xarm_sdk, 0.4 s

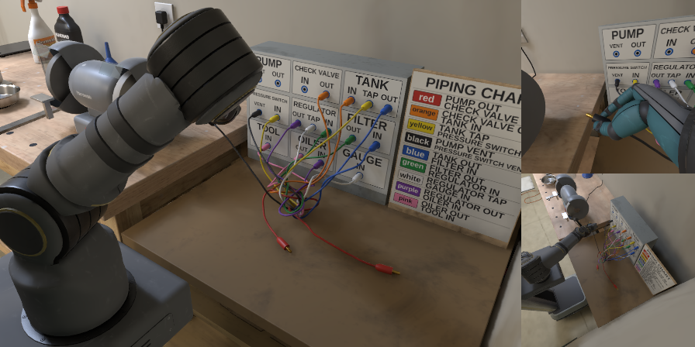R 504 147 184, 9 75 -66, 98 -17 -6, 4, tips 15 26 104, 13 47 106, 5 37 53. Base. Camera -119 -444 550, 69 51 -51, 59 -81 -1
arm.set_servo_cartesian([503.8, 146.6, 183.7, -174.8, -48.9, 76.1])
arm.set_gripper_position(40)
arm.move_thumb(15.4, 25.9, 104.1)
arm.move_index(13.3, 47.1, 106.1)
arm.move_middle(5.4, 37.4, 52.8)
base.move(0.0, 0.0, 0.0)

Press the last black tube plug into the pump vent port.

arm.set_servo_cartesian([551.0, 146.3, 209.5, -161.5, -41.8, 34.4])
arm.set_gripper_position(0)
arm.move_thumb(16.5, 45.1, 98.1)
arm.move_index(17.1, 27.0, 97.3)
arm.move_middle(5.4, 37.5, 52.9)
base.move(0.0, 0.2, 0.0)
